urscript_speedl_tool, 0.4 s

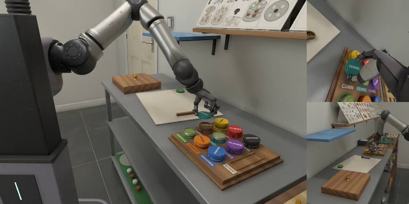R 200 330 688, -1 100 1, 100 0 8, 46, tips 13 10 105, 20 68 105, 5 69 105, -8 36 47. Base. Camera 416, 0 38 92, 100 0 0

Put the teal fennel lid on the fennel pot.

speedl(in_tool([-0.155, 0.060, 0.034, 0.00, -0.01, 0.38]), a=5)
rq_move(155)
set_thumb([0.000, 0.000, 0.000])
set_index([0.000, 0.000, 0.000])
set_middle([0.000, 0.000, 0.000])
set_ring([0.000, 0.000, 0.000])
set_base([0.000, 0.000, 0.000])
